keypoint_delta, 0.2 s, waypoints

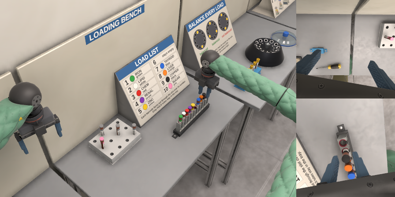R 281 1019 1082, 0 100 0, 73 0 -68, 33. L -355 813 626, 0 100 0, 80 0 60, 110. Camera 1142, 0 70 72, 100 0 0

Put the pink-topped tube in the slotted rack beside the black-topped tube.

R487474493499499499500499500 L500500500500500500500500500
